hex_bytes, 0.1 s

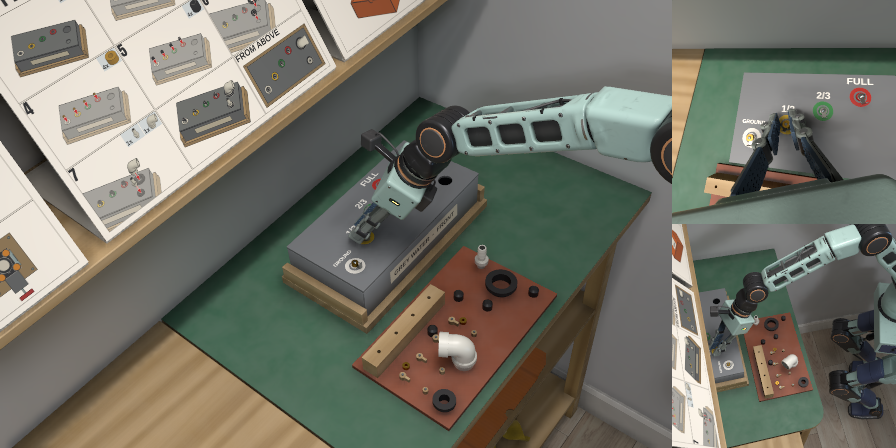R -46 952 915, -48 85 21, 37 -2 93, 17. Base. Camera 1871, -7 71 70, 100 10 0

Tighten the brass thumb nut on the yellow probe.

8008008008BB80A6DFE02800800800
